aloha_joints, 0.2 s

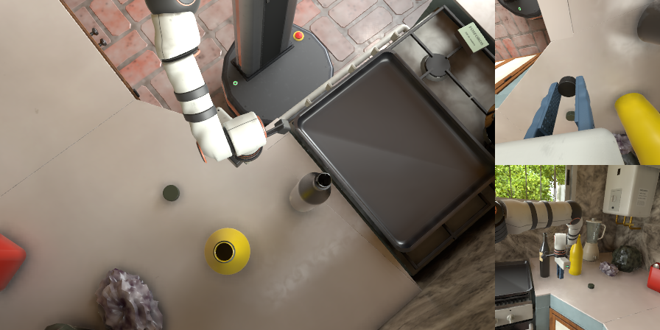R joints -43 105 78 -65 51 -112, 347 -448 89, 0 0 -100, 99 12 0, 31. Torso joints 930. Camera 510 -570 1030, -15 12 -98, 62 78 0
[-0.757, 1.833, 1.360, -1.141, 0.889, -1.952, 0.32, 0.930]

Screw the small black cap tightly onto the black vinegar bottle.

[-0.611, 1.816, 1.343, -1.180, 1.049, -1.853, 0.00, 0.930]
